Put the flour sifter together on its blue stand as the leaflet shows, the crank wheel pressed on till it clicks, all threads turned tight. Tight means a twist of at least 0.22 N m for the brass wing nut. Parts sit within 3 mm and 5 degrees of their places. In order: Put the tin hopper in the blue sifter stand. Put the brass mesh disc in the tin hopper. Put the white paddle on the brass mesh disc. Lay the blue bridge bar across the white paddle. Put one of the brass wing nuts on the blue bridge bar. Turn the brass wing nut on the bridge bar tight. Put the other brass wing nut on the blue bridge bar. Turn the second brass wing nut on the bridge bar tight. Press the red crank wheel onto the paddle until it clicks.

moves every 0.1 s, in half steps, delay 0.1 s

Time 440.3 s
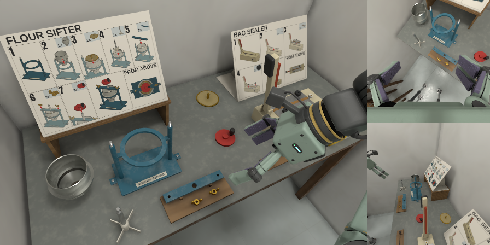C549 R531599313443581514546518587120e632605328

hold
B505500500
B515501500
B525502500
B525503500
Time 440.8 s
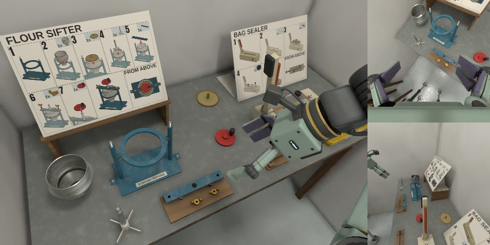C549 R529598315443581514546518587120e631605330

B514502500
hold
hold
hold
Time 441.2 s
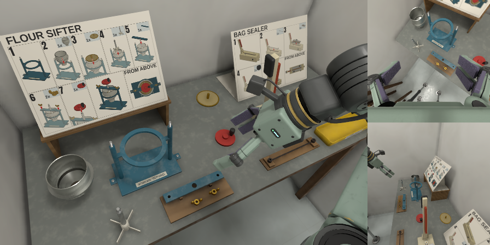C549 R525598319443581513546518587120e626605335

hold
hold
hold
R482510500504502500500
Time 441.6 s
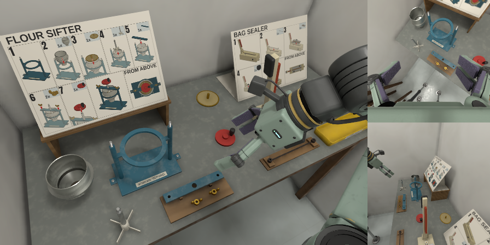C549 R525598319443581514546518587120e626605334

R460524502508502501500
R432538501514504500500
R414548503518506502500
R404554502522508502500e449450510
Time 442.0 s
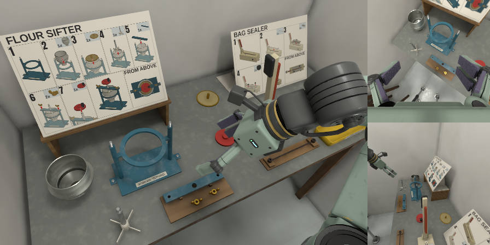C549 R515604320444580520548511587120e623602335

R402556502521508504500e421468531
R402556502517506506500e393496552
R400556503513506509500e376522564
R398556501511506509500e370534560
